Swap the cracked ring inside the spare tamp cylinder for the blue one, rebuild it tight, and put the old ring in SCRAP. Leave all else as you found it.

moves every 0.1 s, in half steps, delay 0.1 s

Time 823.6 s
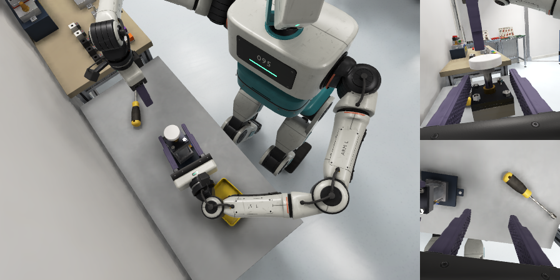C567 R428688370500600500439500580067e421639442 L451697343451500587587500549068e558685288

L476500562
L467500577
L467500573
L468500543
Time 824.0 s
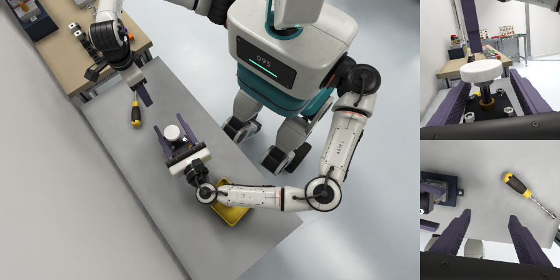C567 R428688370500600500439500580067e421639442 L445697354451500587587501549069e554686289

L471500505
L495500465e498490500
L524500440
L539498425
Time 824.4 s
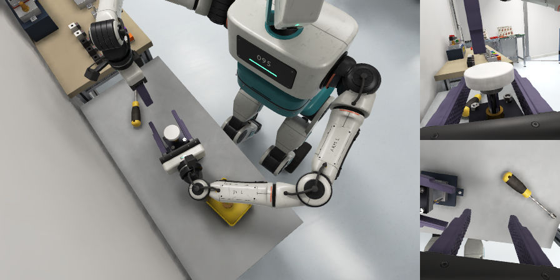C567 R428688370500600500439500580067e421639442 L443697352452500588588500548069e551686291

L544500432
L540500461
L524500500
L499500530
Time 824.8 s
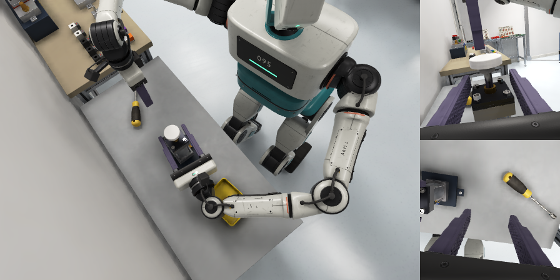C567 R428688370500600500439500580067e421639442 L451697343451500587587500549068e557685288

L479500550
L472500566
L474500564e469498513
L485500529
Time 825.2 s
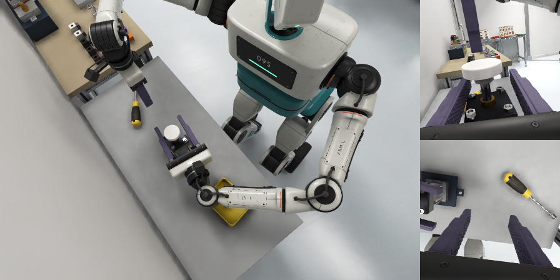C567 R428688370500600500439500580067e421639442 L446697352451500587587500549069e554686289

L497500494
L511500463
L525500446
L527500450
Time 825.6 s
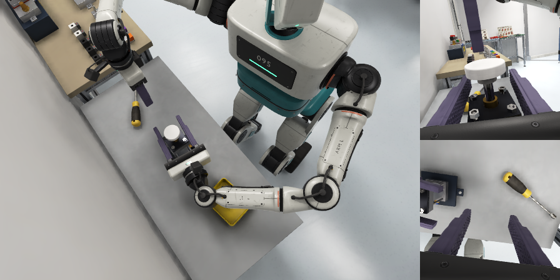C567 R428688370500600500439500580067e421639442 L447697347452500588588500548068e555685289

L517500465
L508500483
L502500496500498500500
L498500500500484500500
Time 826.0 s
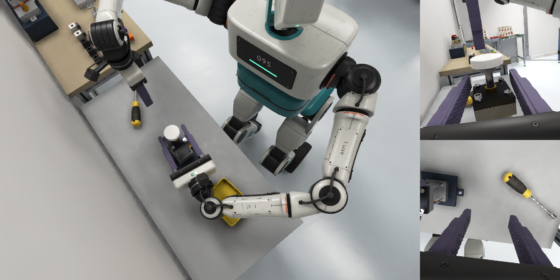C567 R428688370500600500439500580067e421639442 L450697343452500588588500548068e557685288

L494500497500470500500
L494500495500464500500
L496500496500466500500
L504498502500480500500
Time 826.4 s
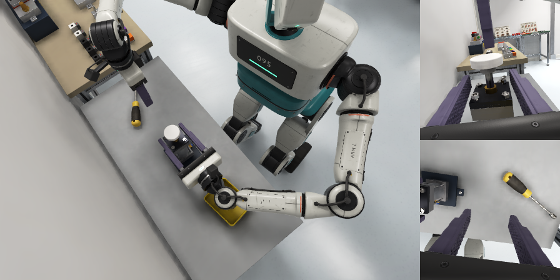C567 R428688370500600500439500580067e421639442 L449697342432500573573500568068e569687285

L507496513
L483498531e482494502
L459500553
L448502566500502500500
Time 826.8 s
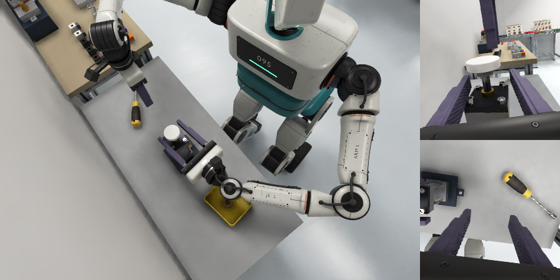C567 R428688370500600500439500580067e421639442 L446697345429500570570500571069e570687285

L446502563
L459500532
L474498496
L505498464
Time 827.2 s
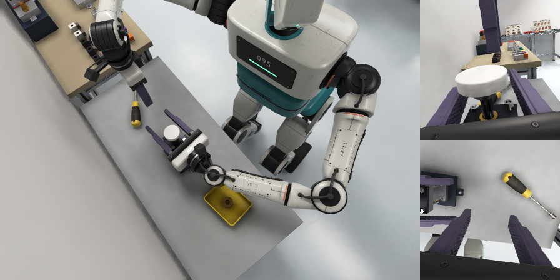C567 R428688370500600500439500580067e421639442 L436697354430500571571500570068e558688288

L539500449
L554502435
L554502439e562486481
L537502463
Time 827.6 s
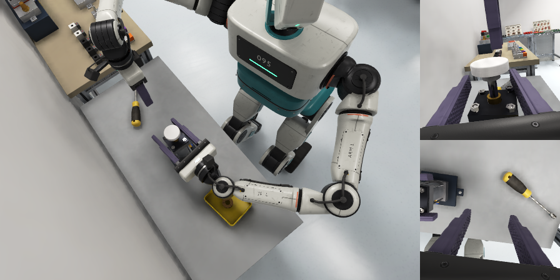C567 R428688370500600500439500580067e421639442 L446697343430500571571500570069e568687285

L521500490
L510502503
hold
hold
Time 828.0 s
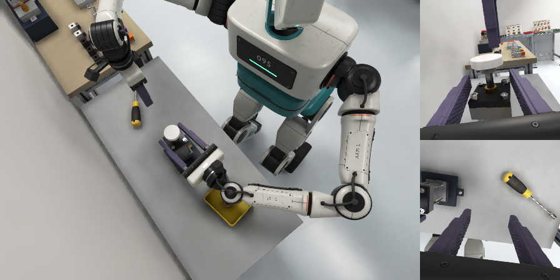C567 R428688370500600500439500580067e421639442 L448697342429500571571500571068e571687285

hold
L505498507
L507496515502500500500
L485498531
L461500551
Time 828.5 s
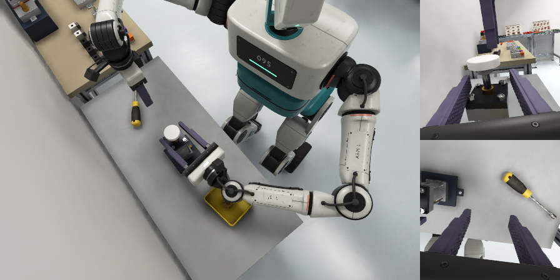C567 R428688370500600500439500580067e421639442 L449697343429500571571500571069e571687285

L448502566
L446502561
L457500534
L472498497
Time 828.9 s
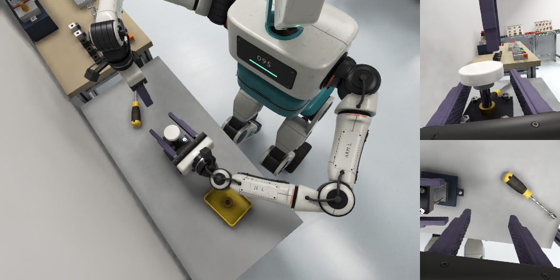C567 R428688370500600500439500580067e421639442 L438697354429500571571500571068e558689289

L505498464
L539500449e546488482
L554500437
L554500441
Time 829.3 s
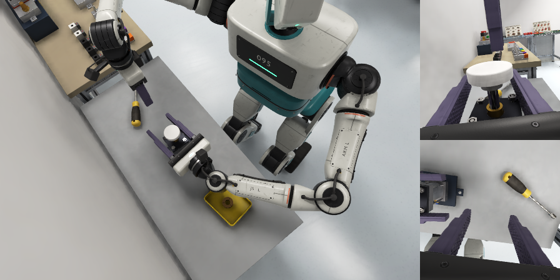C567 R428688370500600500439500580067e421639442 L441697347430500571571500570069e565687286

L543500470
L528500505
L495500536
L461500551
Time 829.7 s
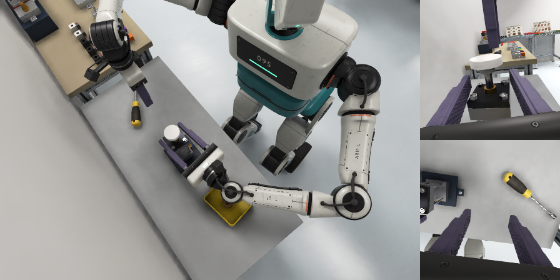C567 R428688370500600500439500580067e421639442 L449697343429500571571500571068e571687285

L448502566
L446502561
L457502532
L472500497
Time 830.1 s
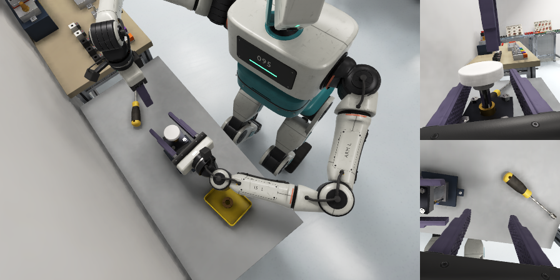C567 R428688370500600500439500580067e421639442 L438697354430500571571500570068e558689289

L505500462
L539498449e544488482
L552500434
L552500438
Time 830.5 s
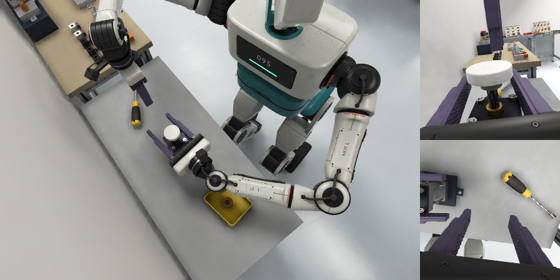C567 R428688370500600500439500580067e421639442 L441697347430500571571500570069e565688286

L543502470
L528500505
L495500536
L465500555
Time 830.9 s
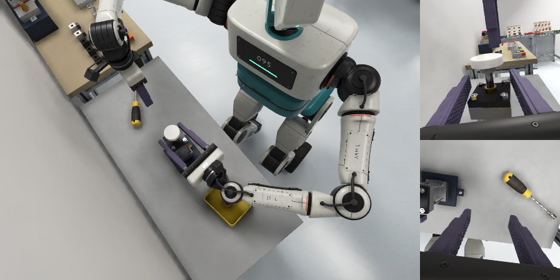C567 R428688370500600500439500580067e421639442 L448697342429500570570500571068e571688285

L448500566
L448500564
L457502530
L472500495e475494508
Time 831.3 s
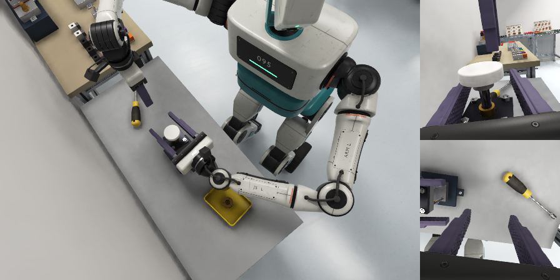C567 R428688370500600500439500580067e421639442 L439697353429500571571500571068e560689288

L505500464
L539500449
L554502435
L554500437
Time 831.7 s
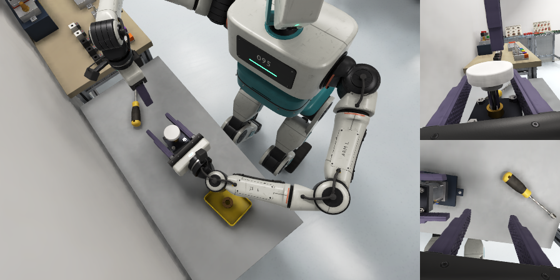C567 R428688370500600500439500580067e421639442 L441697347430500571571500570069e565688286

L537500465
L521500492
hold
hold
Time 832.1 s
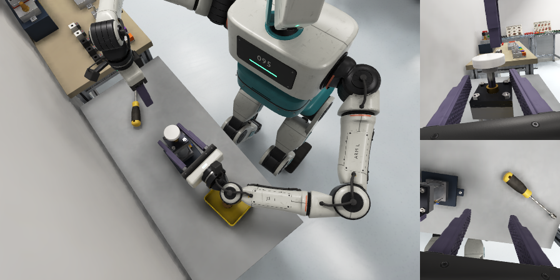C567 R428688370500600500439500580067e421639442 L448697342429500571571500571068e571688285

hold
L507498507
L509498517
L487500533
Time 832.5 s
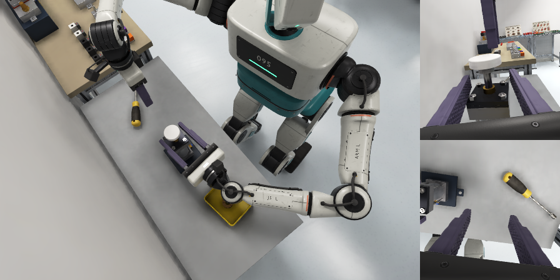C567 R428688370500600500439500580067e421639442 L449697343429500570570500571069e571688285

L463500553e451498510
L450500566e438498515
L446500563e440506519
L459500534
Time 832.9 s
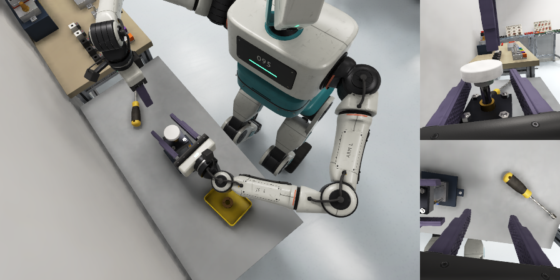C567 R428688370500600500439500580067e421639442 L439697353430500571571500570069e560688288

L474500498
L505500464
L539500449
L557500443
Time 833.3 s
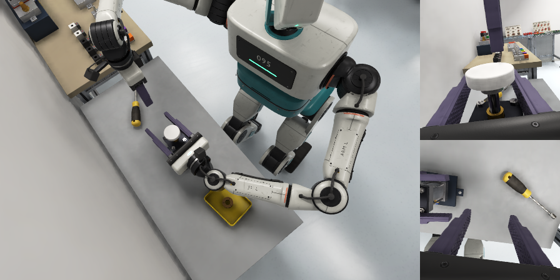C567 R428688370500600500439500580067e421639442 L439697350430500571571500570069e558688288

L561500449
L541500472
L517500493498504500500
L504500504498516500500
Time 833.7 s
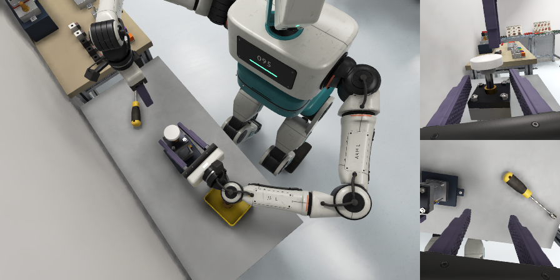C567 R428688370500600500439500580067e421639442 L449697342430500571571500570068e571687285

L504500504500530500500
L506502505502536500500e439486513
L506500505500534500500
L509498507500522500500
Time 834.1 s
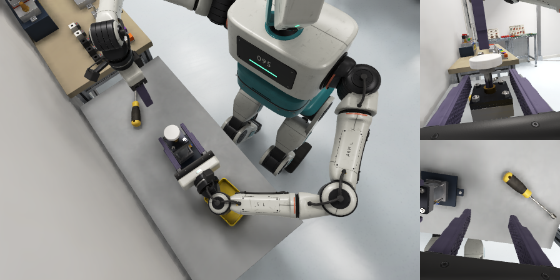C567 R428688370500600500439500580067e421639442 L450697343449500586586500551068e559685287

L513500511
L500502526
L486500545
L481500558
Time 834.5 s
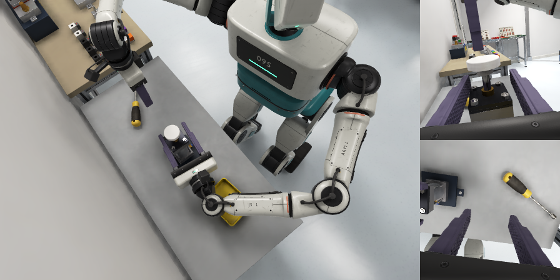C567 R428688369500600500439500580067e421639442 L449697345451500587587500549069e558685288

L481500555
L488500527
L496500496
L509498471500500500500
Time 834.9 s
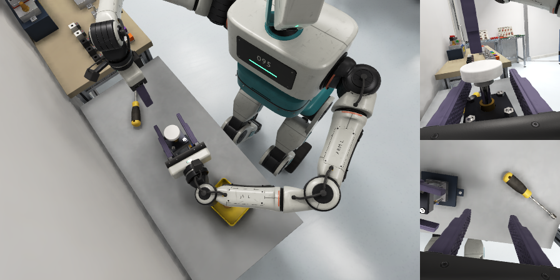C567 R428688370500600500439500580067e421639442 L446697352452500588588500548068e553686290

L518500457
L520500462
L515500469
L510500483
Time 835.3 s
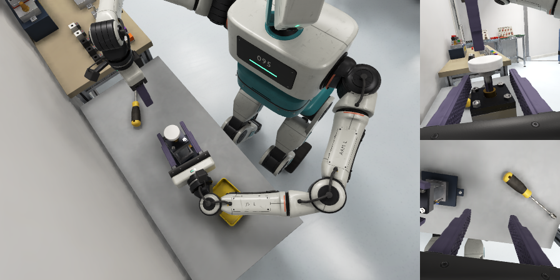C567 R428688370500600500439500580067e421639442 L450697344452500588588500548068e557686288

hold
hold
hold
L496500498500484500500
L492500495500468500500e554500483
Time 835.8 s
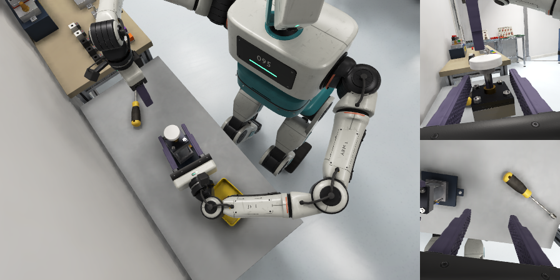C567 R428688370500600500439500580067e421639442 L450697343452500588588500548068e557686288

L492500495500462500500
L494502497500466500500
L502502502500480500500
L507500511
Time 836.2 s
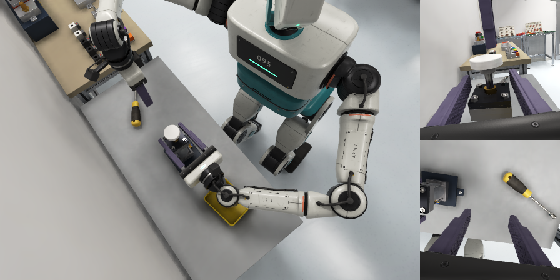C567 R428688370500600500439500580067e421639442 L448697342431500573573500569068e569687285

L492500523
L474500540
L463500549500502500500
L464500547
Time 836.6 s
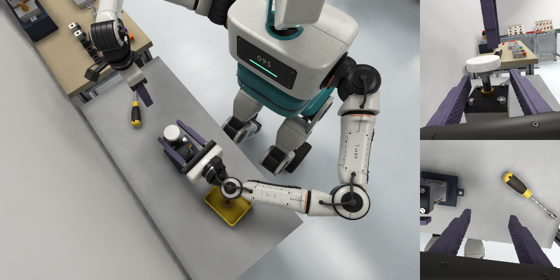C567 R428688370500600500439500580067e421639442 L445697346428500569569500572069e567688286

L478500526
L498500498
L516500475
L527498464
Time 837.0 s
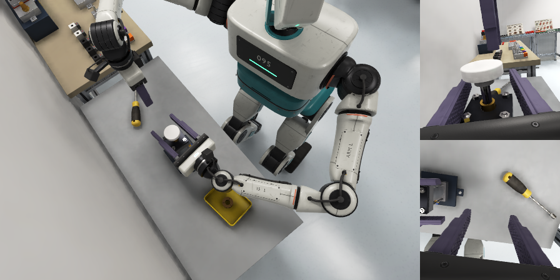C567 R428688370500600500439500580067e421639442 L442697349429500570570501571068e564688287

L531498469e529490491
L526500478
L513500487
hold
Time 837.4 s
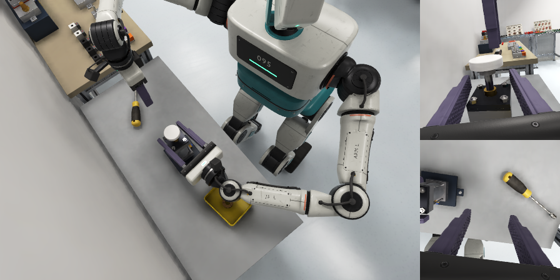C567 R428688370500600500439500580067e421639442 L448697342429500570570500571068e571687285

hold
hold
hold
R490510501502516504500 L514498483500506500500
R480520500505532510500 L529496463500514500500
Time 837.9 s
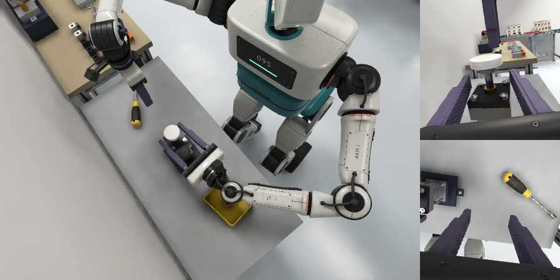C567 R428688370500600500439500580067e421639442 L448697342429500571571500571068e571687285

R476526500509540515500 L545490442500518500500
R474530502509546517500 L554486433502520500522
R474530504508550519500 L545484442502514500500e514482495
R474530504508552519500 L530488461
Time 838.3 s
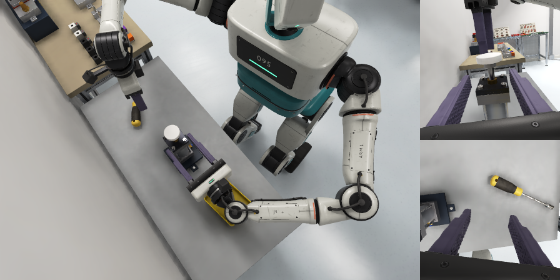C567 R423693370491599507465491593067e421639439 L457695331438500579579500562068e574685284

R474530502508550519500e505490470 L516492481
R476530502508550519500e507490466 L505496494
R478528502508550519500
R478528502508550519500
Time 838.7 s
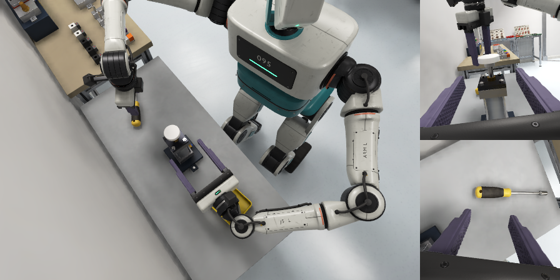C567 R417701371481596521511481598067e423637430 L462694325440500580580500560090e576683283

R480528502508550519500
R482530502508550519500
R484528503506550519500
R484528501506548519500
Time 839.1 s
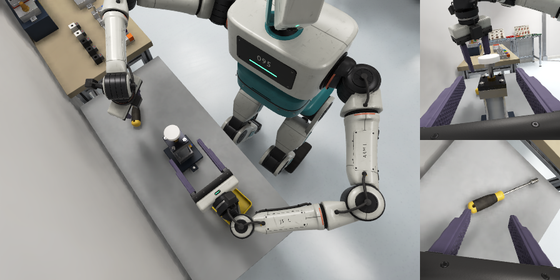C567 R413707371479592533545479587067e424638423 L462694325440499580580500560090e576683283

R486528501508548519500
R488528501508550521496e510510455
R488528501508550521500e510512457
R490528499506550521491e510518457
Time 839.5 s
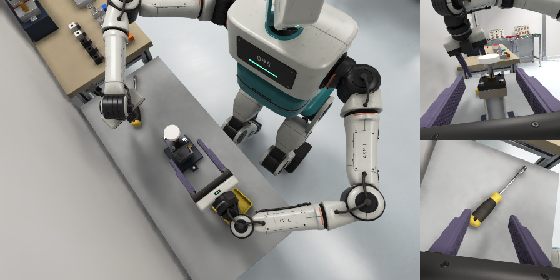C567 R409713371481586548580485558067e426641411 L461694325440499580580500560090e576682283

R490528499506548519500
R492526499508546519487
R494522499507542517500
R496518498505532514500
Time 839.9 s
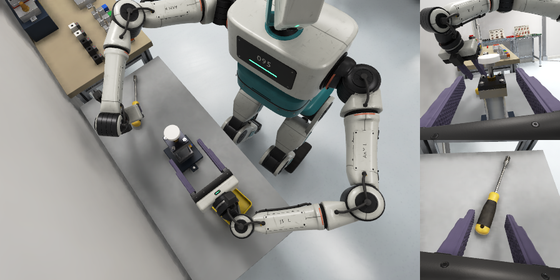C567 R408719371488581558596494529054e427646404 L461694325440499580580500560090e576683283

R498510498503518508500
hold
R500500500
hold
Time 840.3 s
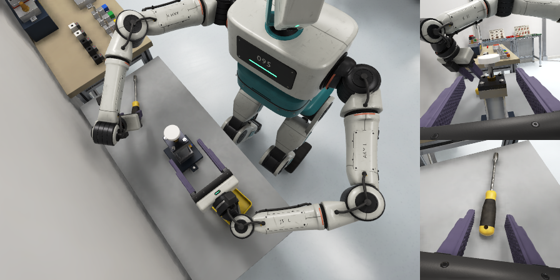C567 R407721371492579561599500513054e428649400 L461694325440499580580500560090e576683283

R500504502
R499518506
R497534512
R496546518
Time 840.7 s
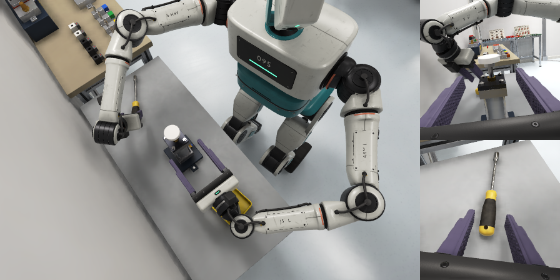C567 R407724372492579561599500513054e427651401 L462694325440499580580500560090e576683283

R498550518498500502500
R499542516
R497530512
R497516506
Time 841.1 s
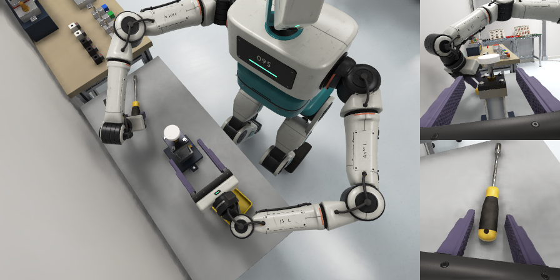C567 R407733375491579561599501513054e425653404 L461694325440499580580500560090e576683283

hold
hold
R500500498500500500460
R500500498500500500460
R502500500500500500460
